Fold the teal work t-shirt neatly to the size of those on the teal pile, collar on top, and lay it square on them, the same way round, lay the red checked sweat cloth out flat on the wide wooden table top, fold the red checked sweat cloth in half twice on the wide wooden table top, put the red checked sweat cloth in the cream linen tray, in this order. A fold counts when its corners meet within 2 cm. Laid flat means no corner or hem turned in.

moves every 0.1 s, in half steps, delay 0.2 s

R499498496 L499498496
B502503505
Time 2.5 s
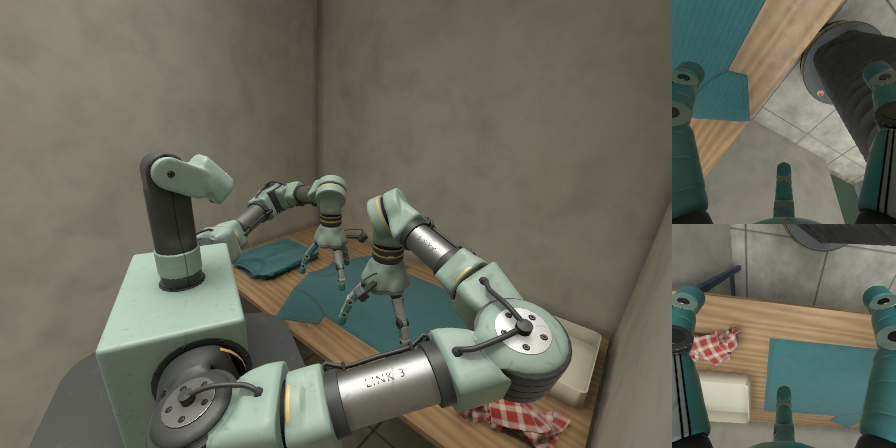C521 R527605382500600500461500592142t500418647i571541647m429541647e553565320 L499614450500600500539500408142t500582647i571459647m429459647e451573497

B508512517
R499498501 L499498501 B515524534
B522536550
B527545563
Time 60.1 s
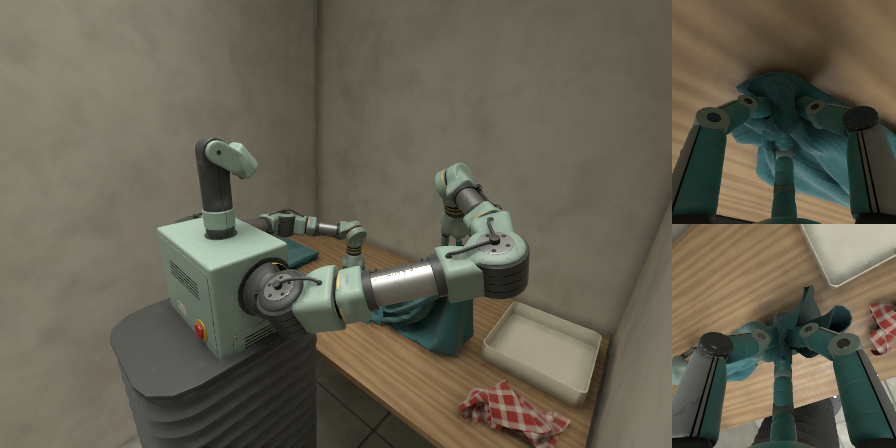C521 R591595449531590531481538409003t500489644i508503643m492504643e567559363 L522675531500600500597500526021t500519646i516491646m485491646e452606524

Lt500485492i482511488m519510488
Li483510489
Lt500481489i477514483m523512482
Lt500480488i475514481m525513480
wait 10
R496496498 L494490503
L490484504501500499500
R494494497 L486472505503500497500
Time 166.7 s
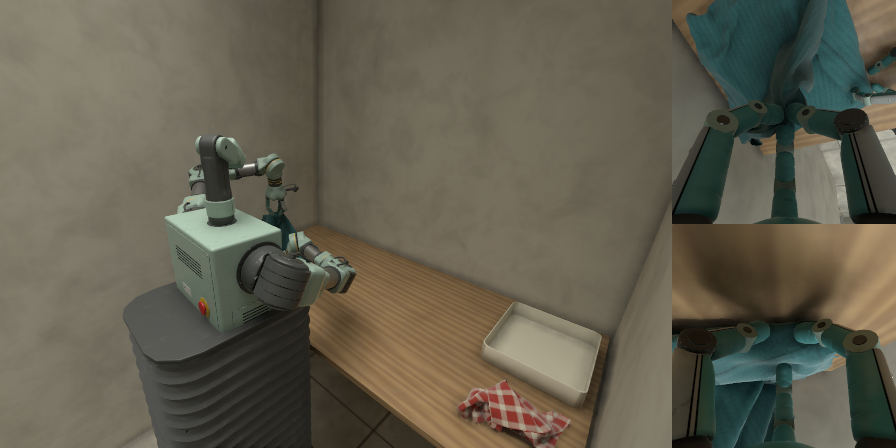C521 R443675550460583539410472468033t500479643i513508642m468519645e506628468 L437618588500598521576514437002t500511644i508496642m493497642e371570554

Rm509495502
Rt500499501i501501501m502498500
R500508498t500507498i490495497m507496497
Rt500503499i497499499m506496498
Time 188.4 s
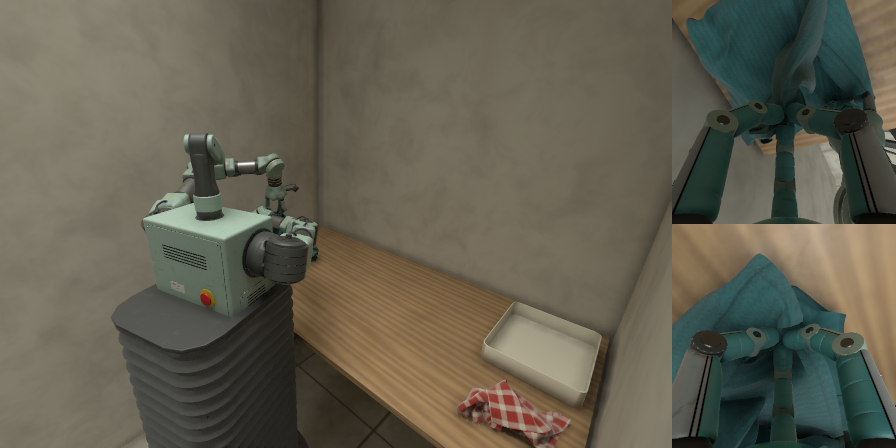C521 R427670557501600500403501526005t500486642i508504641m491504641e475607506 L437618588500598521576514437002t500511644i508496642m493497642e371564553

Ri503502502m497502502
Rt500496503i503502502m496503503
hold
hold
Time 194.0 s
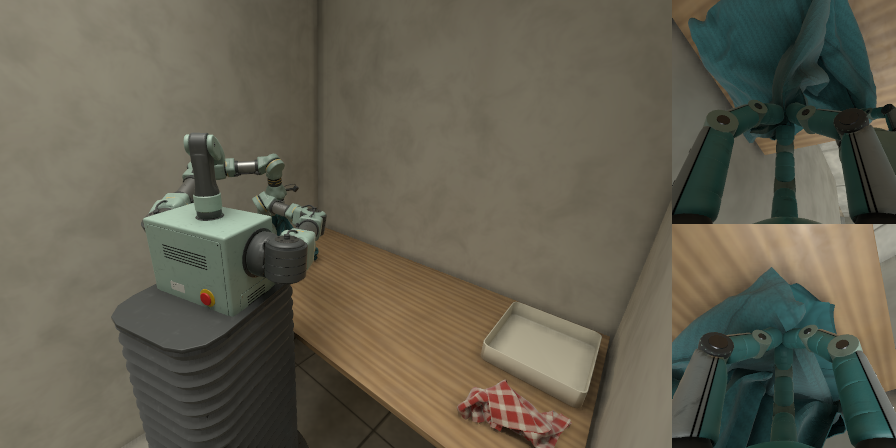C521 R430654555500600500403500525001t500490643i506503642m493504642e482597507 L437618588500598521576514437002t500511644i508496642m493497642e371564553

R539494478500490500500 L503494494500506502500
R549492475500488500500 L501492492500508502500
R558492470500486500500 L501492492500510502500
R568490465500484500500 L499492492500512504500
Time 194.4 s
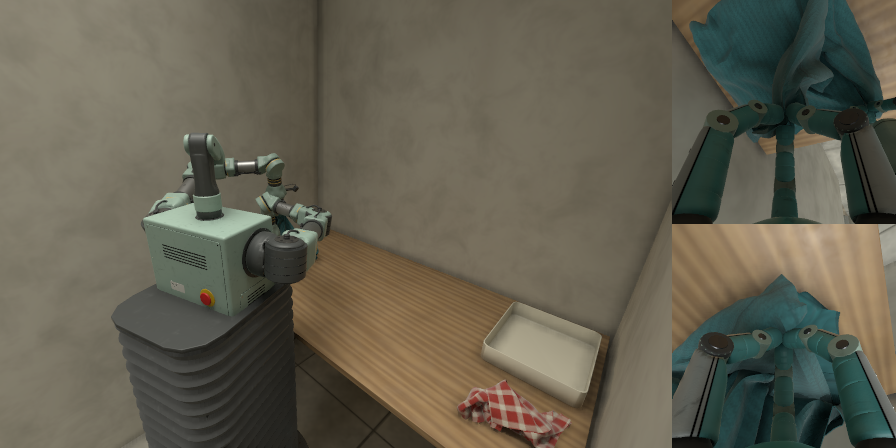C521 R434654553500600500402500521001t500490643i506503642m493504642e487597507 L437617588500598521574514435002t500511644i508496642m493497642e371564553

R579488462500482500500 L499492492500514504500
R585488459498480500500e585502473 L499492492500514504500
R589488459498478500500e586500469 L501490492500514504500
R591488460498478500500 L501490492500514504500
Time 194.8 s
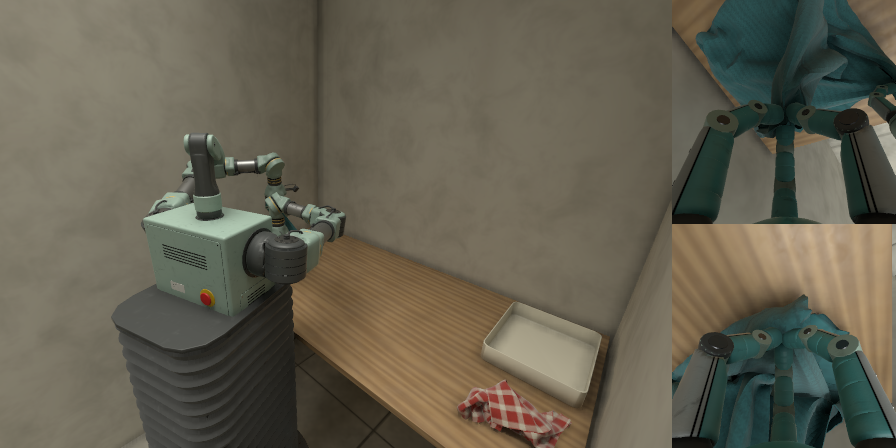C521 R446652547500600501401500512001t500490643i506503642m493504642e499597504 L437617587499598521569515430002t500511644i507496642m493497642e371563552

R593486462500478500500 L501490492498514504500
R594486464500478500500 L499490492498514504500
R594486464500478500500 L499490492498514504500
R596488466498478500500 L499490492500514504500
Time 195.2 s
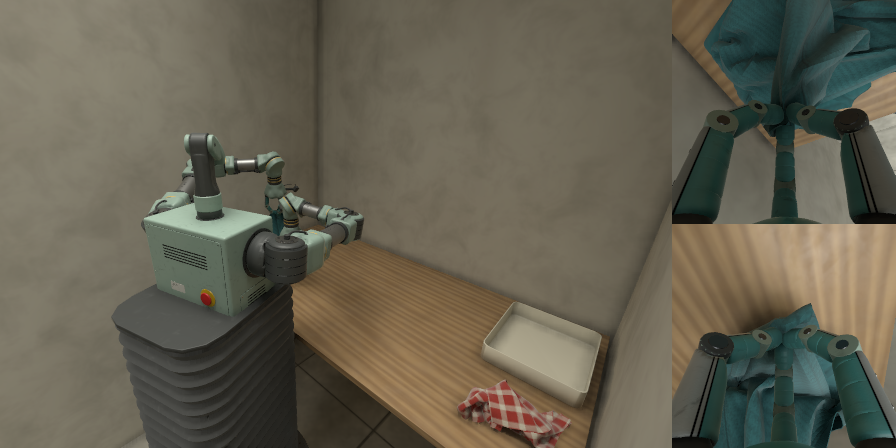C521 R461651541500600500400500499001t500490643i506503642m493504642e514596498 L437615586499598520563516424002t500511644i507496642m493497642e371562552

R598488467498480500500 L499492492500514504500
R598490467500480498500 L499490492500514504500
R598494467500480500500 L499490492500516504500
R596500466500478500500 L501490492500516504500
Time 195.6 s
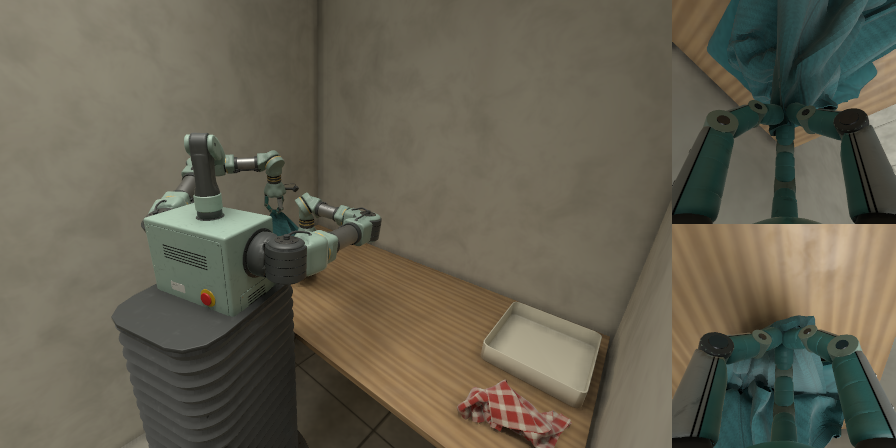C521 R477649535500600500401500487001t500490643i506503642m493504642e528594490 L437614585498598519556517419002t500511644i507495642m493497642e370560552

R594504466500478500500 L501492492500516504500
R591512464500478500500 L501492492498514504500
R586520465500478498500 L499490492498514504500
R583532463500480498500 L497490492498514504500
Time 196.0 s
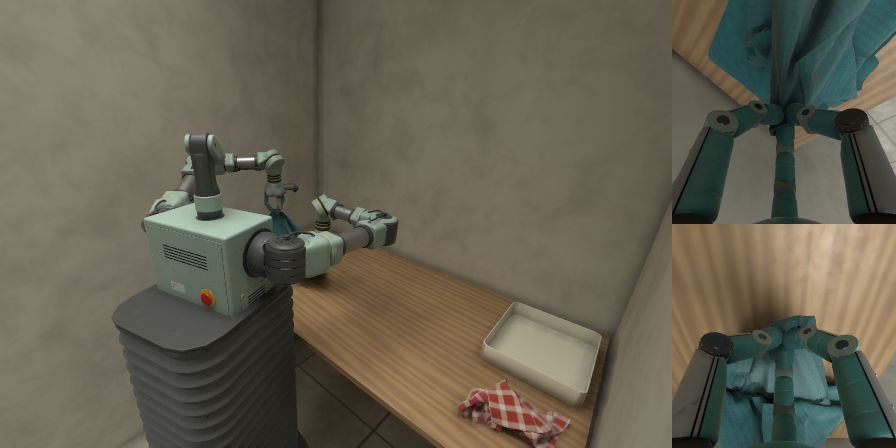C521 R493649530500600500403500474001t500490643i506503642m493504642e540592479 L437613585498598519548518414002t500511644i507495642m493497642e371559551

R577542460500480500500 L497490492500514502500
R569552455500480500500 L497490492500514502500
R560560452500478500500 L499490492500514504500
R542564448500478498500 L499490492500514504500
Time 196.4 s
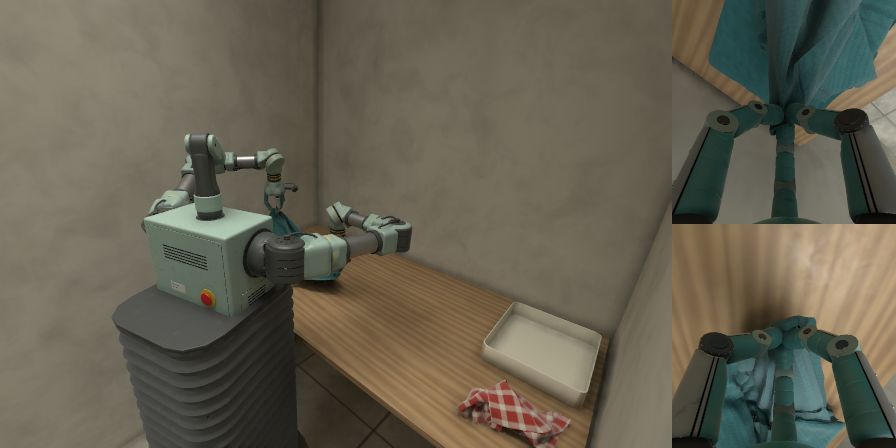C521 R507655524500600500407500463000t500490643i506503642m493504642e548593469 L436612584498598518541518410002t500511644i507495642m493497642e371558551

R522566444500478500500 L499492494500514504500i476514481
R498556445500482500500 L497492494500514504500
R480546447500482500500 L497494494498512504500
R469532454500486500500 L497492494498510502500m525513480
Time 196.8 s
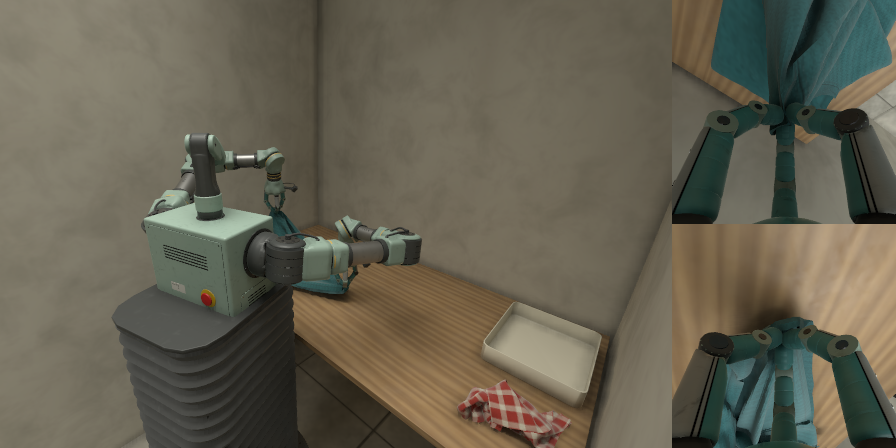C521 R513666515500600500413500451000t500490643i506503642m493504642e553598459 L436611583497598518533518407002t500511644i507495642m493497642e371557550

R466524460500488500500 L498494496500508502500
R469518468500490500500 L498494496500506500500
R475512475 L498496496500506502500
R484506484500496500500
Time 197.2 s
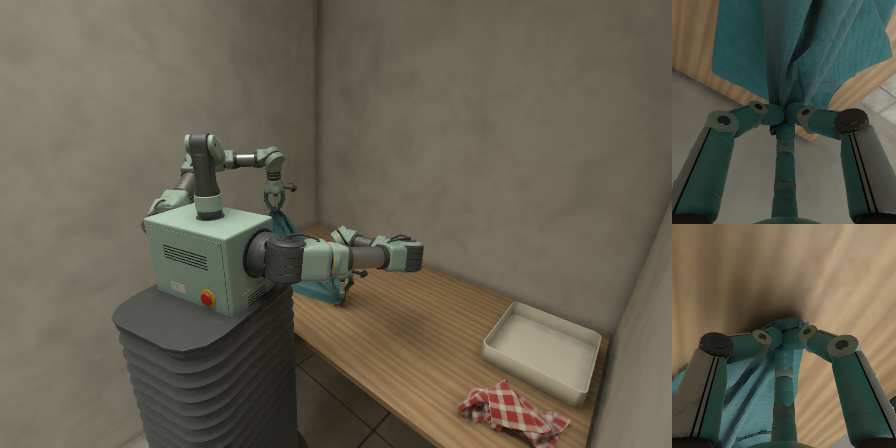C521 R509672508500600500417500444000t500490643i506503642m493504642e555603455 L436610582496598518527518405002t500511644i507495642m492497643e371556550

L498496498
hold
L498496498
hold
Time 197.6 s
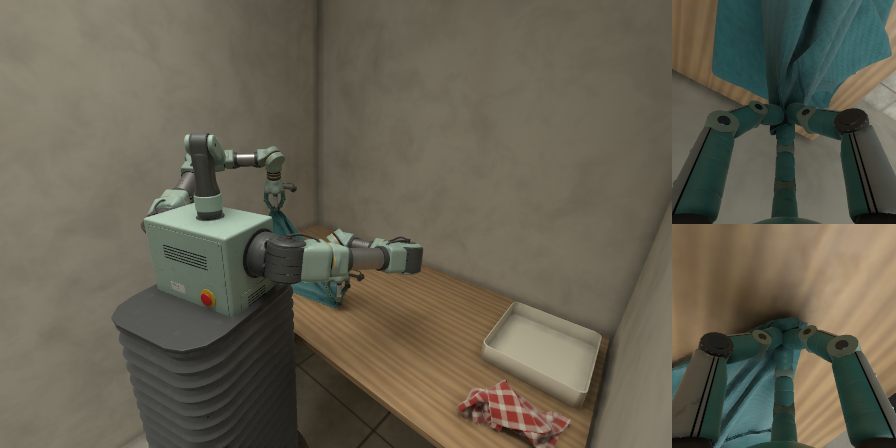C521 R506674505500600500418500442000t500490643i506503642m493504642e554604455 L436610582496598517525518405002t500511644i507495642m492497643e371555550

hold
hold
hold
R498498500 L496498500
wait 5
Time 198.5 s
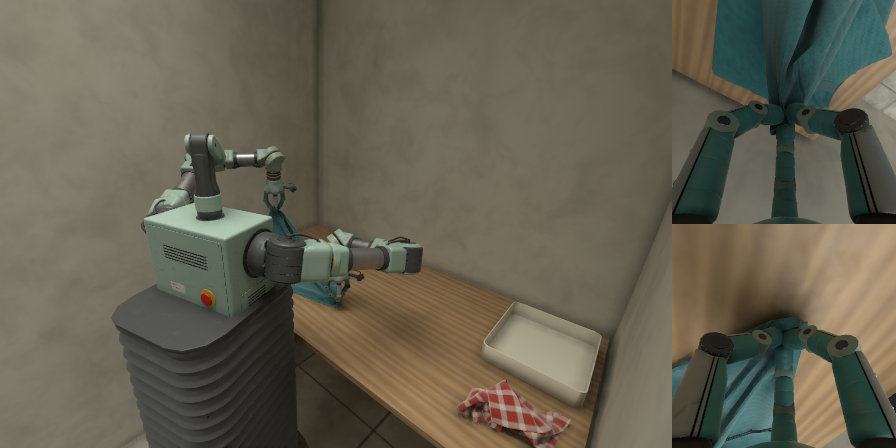C521 R506674506500600500418500442000t500490643i506503642m493504642e554604455 L436610582496598517525518405002t500511644i507495642m492497643e371555550

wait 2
R496488500
R494478503
R489460507
R483448510
R476440515
R470440519
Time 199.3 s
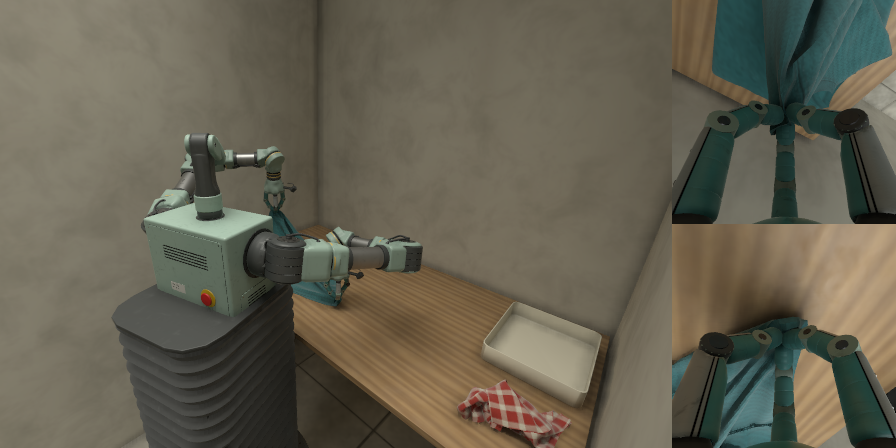C521 R505671506500600500418500443000t500490643i506503642m493504642e554603456 L436610582496598517525518405002t500511644i507495642m492497643e371555550

R461444524
R455452527
R446462530
R442472532
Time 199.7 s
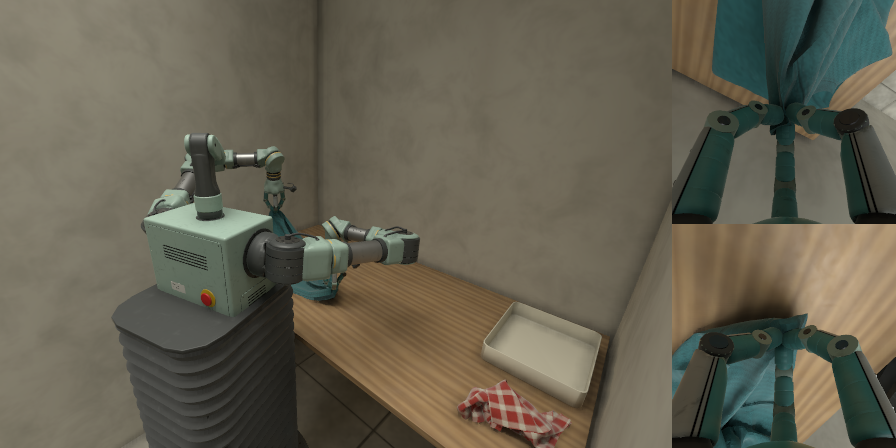C521 R501662509500600500418500443000t500490643i506503642m493504642e552598461 L436610582496598517525518405002t500511644i507495642m492497643e371555550

R440482534
R438494533
R440504532
R444510530
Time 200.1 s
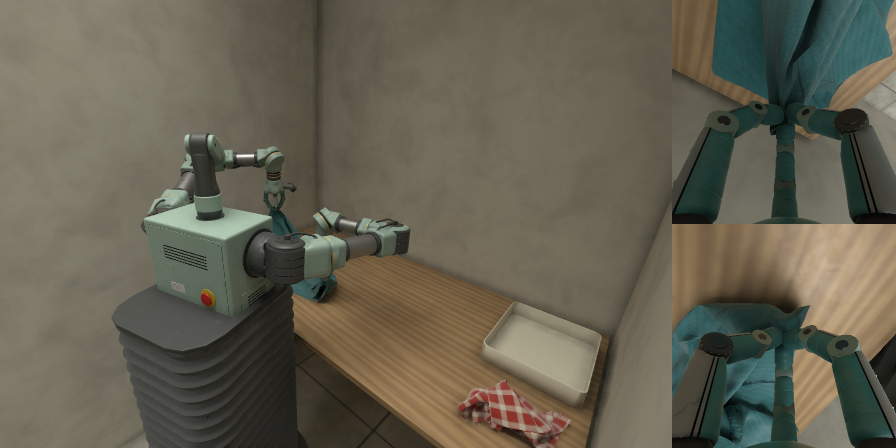C521 R492657515500600500418500442000t500490643i506503642m493504642e546595471 L436610582496598517525518405002t500511644i507495642m492497643e371555550

R455510523
R466508518
hold
R490500503
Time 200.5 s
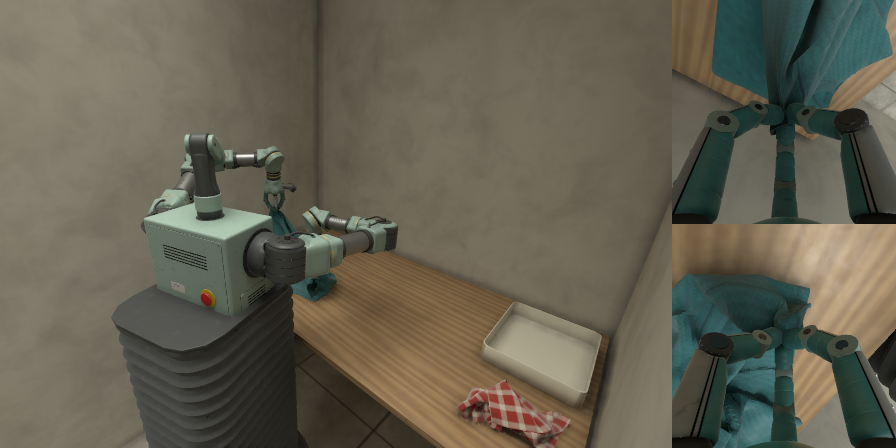C521 R483658521500600500418500442000t500490643i506503642m493504642e539597479 L436610582496598517525518405002t500511644i507495642m492497643e371555550

hold
hold
R500498498
hold
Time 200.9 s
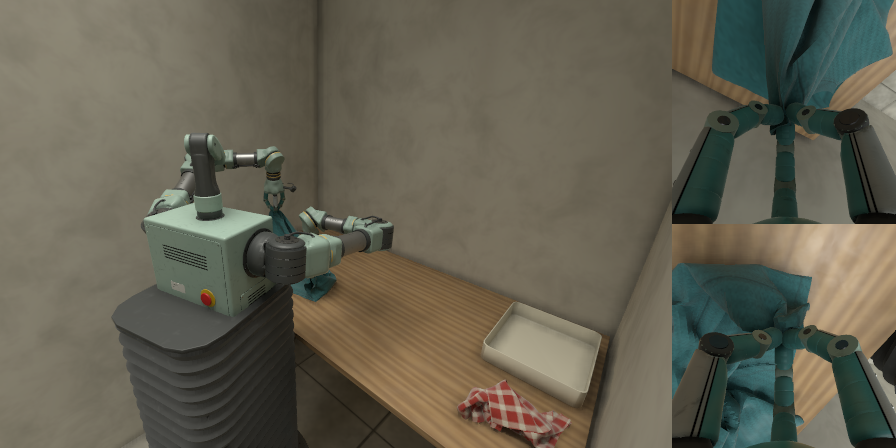C521 R480659522500600500418500443000t500490643i506503642m493504642e537597481 L436610582496598517525518405002t500511644i507495642m492497643e371555550

hold
hold
R502498496
hold
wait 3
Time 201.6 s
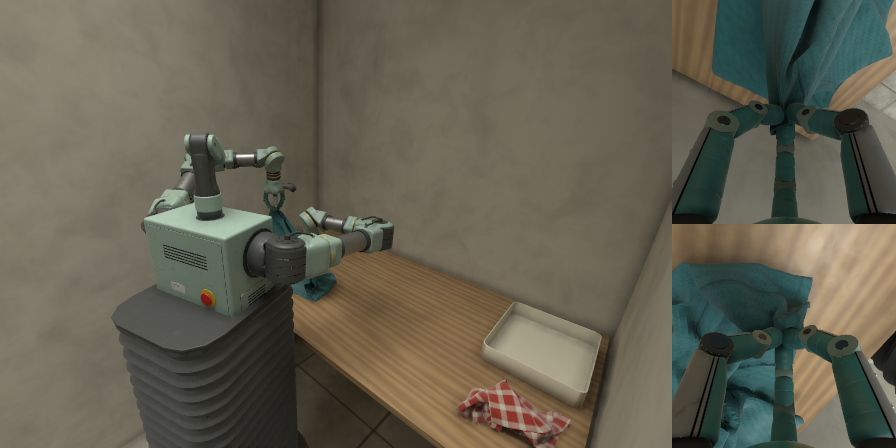C521 R480659522500600500418500442000t500490643i506503642m493504642e537597481 L436610582496598517525518405002t500511644i507495642m492497643e371555550

R496502504
R491508511
R484516518
R479522524
R477526528
R474528531
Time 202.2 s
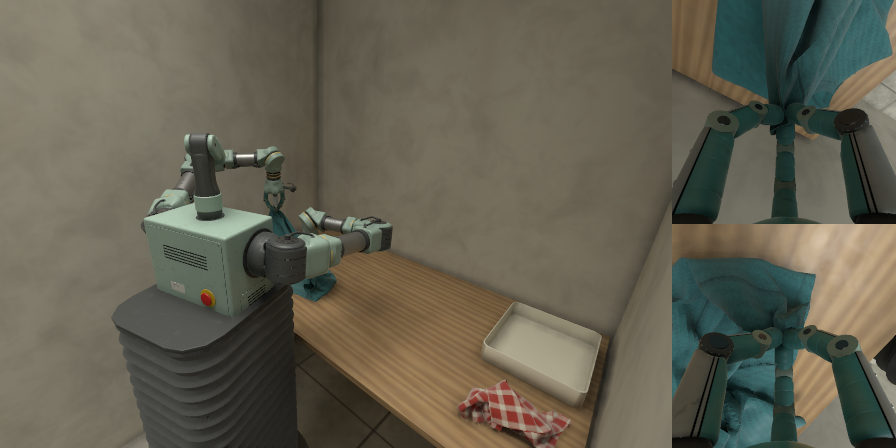C521 R479661524500600500418500442000t500490643i506503642m493504642e536598482 L436610582496598517525518405002t500511644i507495642m492497643e371555550

R476526532
R477526530
R481522524
R484518518
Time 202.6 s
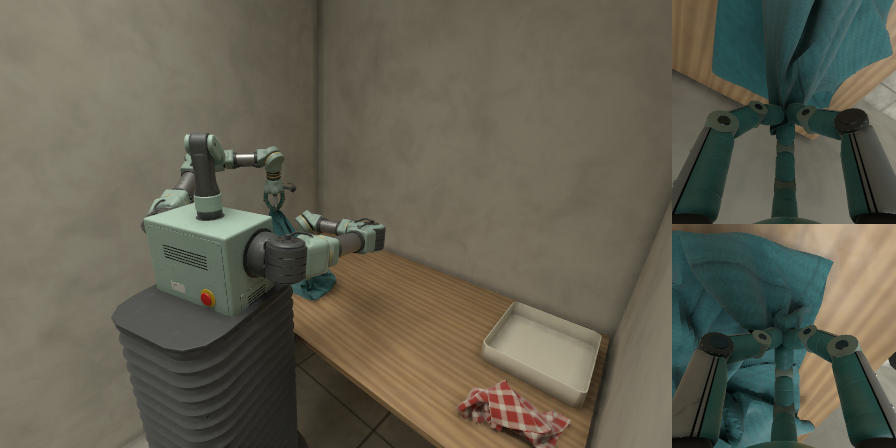C521 R475665529500600500418500442000t500490643i506503642m493504642e531601486 L436610582496598517525518405002t500511644i507495642m492497643e371555550

R491510511
Rt500517490i479488483m521488484
Rt500513493i484491488m516491489
R500496498t500511494i486492490m514492491
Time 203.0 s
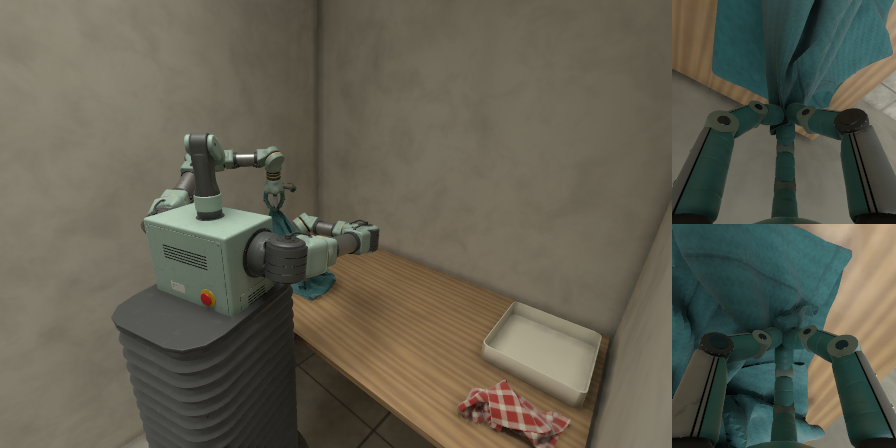C521 R472669533500600500418500442000t500490643i506503642m493504642e527604489 L436610582496598517525518405002t500511644i507495642m492497643e371555550

Rt500506497i491495494m509495495
Rt500498501i502501501m499501501
Rt500492503i509506504m491505504
Rt500491503i511506504m490506504
Ri509505503
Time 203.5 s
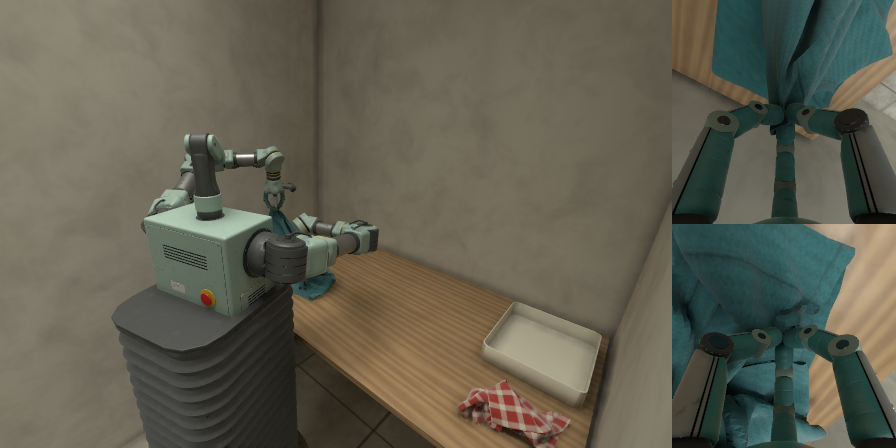C521 R472669534500600500418500442003t500489644i507504643m492505643e527604489 L436610582496598517525518405002t500511644i507495642m492497643e371555550

Rt500495501i506503501m494503501
Rt500496500i504503500m496502500
Ri503502500
hold
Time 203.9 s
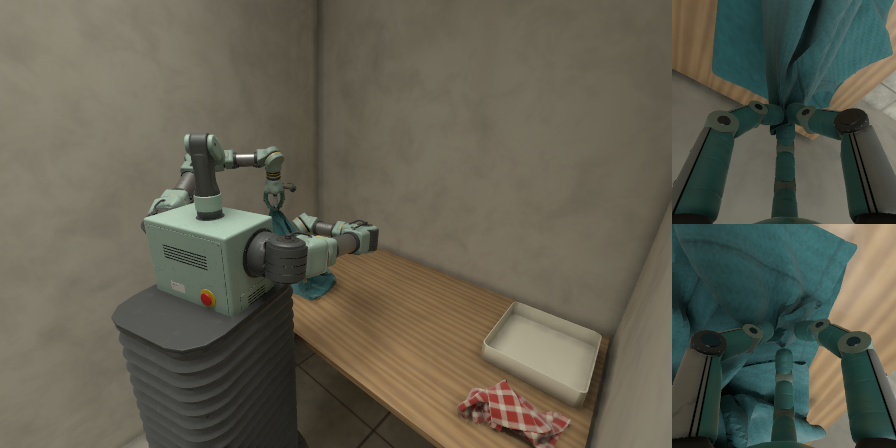C521 R472669534500600500418500442025t500479647i518510647m482510647e527604489 L436610582496598517525518405002t500511644i507495642m492497643e371555550

Rt500496500i503502500m497502500
R500490496
R502480496t500496500i503502500m496502500
R505466492t500496500i504502500m496502500
